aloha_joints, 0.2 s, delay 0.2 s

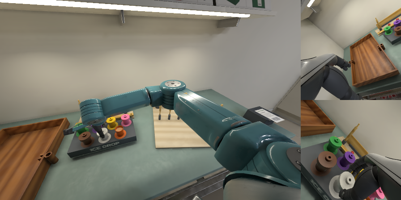R joints 99 21 -93 96 -129 86 -90, 583 -72 100, -1 0 -100, 97 -22 -1, 42, tips 15 16 124, 24 74 125, 6 74 125. L joints 37 87 20 126 92 -99 35, 388 391 316, 0 0 -100, -100 0 0, 96, tips 15 12 123, 21 -106 124, 4 -106 125. Torso joints 229. Base. Head -38 33. Camera 171 -55 503, 66 -52 -54, -62 -79 0
[0.645, 1.515, 0.344, 2.201, 1.613, -1.722, 0.618, 1.00, 0.015, 0.012, 0.123, 0.021, -0.106, 0.124, 0.004, -0.106, 0.125, 1.731, 0.375, -1.620, 1.683, -2.246, 1.507, -1.566, 0.44, 0.015, 0.016, 0.124, 0.024, 0.074, 0.125, 0.006, 0.074, 0.125, 0.229, 0.000, 0.000, 0.000, -0.664, 0.575]

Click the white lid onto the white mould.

[0.643, 1.523, 0.338, 2.198, 1.615, -1.712, 0.617, 1.00, 0.015, 0.012, 0.123, 0.021, -0.106, 0.124, 0.004, -0.106, 0.125, 1.716, 0.374, -1.631, 1.677, -2.259, 1.495, -1.562, 0.29, 0.017, 0.041, 0.119, 0.023, 0.061, 0.123, 0.006, 0.063, 0.122, 0.229, 0.000, 0.000, 0.000, -0.663, 0.575]
